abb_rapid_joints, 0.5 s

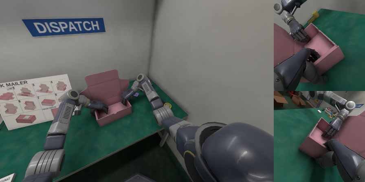R joints 16 58 -17 40 60 -100 -91, 589 -164 826, 0 14 -99, -5 99 14, 4, tips 15 40 124, 20 59 124, 4 59 124, -12 60 122, -28 66 109. L joints 5 56 -26 49 55 -91 -72, 583 49 818, 1 3 -100, 1 100 3, 71, tips 15 -3 124, 21 -92 125, 5 -87 125, -12 -85 122, -27 -87 109. Torso joints 517. Base. Camera 110 -35 1387, 69 -31 -65, -41 -91 0
T_ROB_R: MoveAbsJ [16.1,57.8,-17.1,40.3,60.1,-100.0,-91.1], vmax, fine, tool0;
T_ROB_R: g_MoveTo 4.4;
T_ROB_R: Set_thumb [14.8,39.6,123.7];
T_ROB_R: Set_index [20.2,58.6,123.8];
T_ROB_R: Set_middle [3.8,59.4,124.4];
T_ROB_R: Set_ring [-12.3,60.1,121.7];
T_ROB_R: Set_little [-27.5,65.5,109.0];
T_ROB_L: MoveAbsJ [4.5,55.8,-25.6,48.8,55.3,-90.7,-72.3], vmax, fine, tool0;
T_ROB_L: g_MoveTo 70.8;
T_ROB_L: Set_thumb [15.5,-3.5,124.0];
T_ROB_L: Set_index [20.9,-91.6,125.0];
T_ROB_L: Set_middle [4.8,-87.0,124.7];
T_ROB_L: Set_ring [-12.3,-84.6,121.7];
T_ROB_L: Set_little [-27.1,-86.7,109.4];
Set_torso [516.9];
Set_base [0.0,0.0,0.0];

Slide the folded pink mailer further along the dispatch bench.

T_ROB_R: MoveAbsJ [14.1,55.2,-17.1,45.5,59.6,-99.0,-86.3], vmax, fine, tool0;
T_ROB_R: g_MoveTo 0.0;
T_ROB_R: Set_thumb [16.8,52.9,118.7];
T_ROB_R: Set_index [20.3,54.4,122.8];
T_ROB_R: Set_middle [3.8,56.8,123.9];
T_ROB_R: Set_ring [-12.3,57.4,121.1];
T_ROB_R: Set_little [-27.5,64.5,109.0];
T_ROB_L: MoveAbsJ [7.2,55.4,-25.6,49.0,55.1,-93.0,-75.2], vmax, fine, tool0;
T_ROB_L: g_MoveTo 65.3;
T_ROB_L: Set_thumb [15.2,-9.6,125.0];
T_ROB_L: Set_index [20.7,-88.6,126.0];
T_ROB_L: Set_middle [3.6,-86.2,125.6];
T_ROB_L: Set_ring [-12.3,-84.4,121.7];
T_ROB_L: Set_little [-27.1,-86.5,109.5];
Set_base [-0.1,0.0,0.0];
